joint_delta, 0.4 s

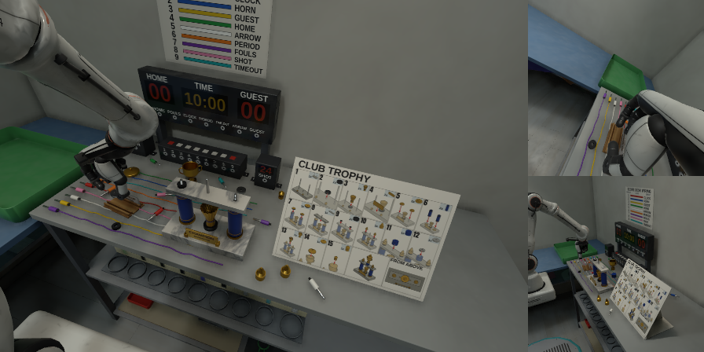R joints -18 13 120 41 50 -112, 475 276 137, -6 2 -100, 20 98 0, 19, tips 24 38 155, 24 95 156, 9 61 105, -14 57 94, -31 55 84. Torso joints 574. Base. Camera 92 -240 634, 77 16 -62, 26 -96 8

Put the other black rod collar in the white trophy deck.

R487596494584483304500t500500500i500500500m500500500r500500500l501500499
